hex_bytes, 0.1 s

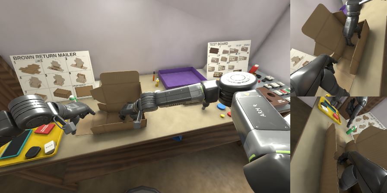R -77 523 364, 2 99 16, -95 -3 30, 49, tips 14 19 123, 23 83 125, 6 83 125, -10 40 65, -21 39 58. L -267 433 286, -14 99 6, -43 -1 -90, 70, tips 15 12 123, 15 -103 125, 6 -44 75, -10 -40 66, -21 -39 60. Base. Camera 540, 1 69 73, 100 -2 0

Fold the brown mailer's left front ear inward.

80080080080080080066C80080080080080080080080080080080080080080080083F8A580C7FF7AB8DD44D800800800800800800800800800800800800800800800800800800
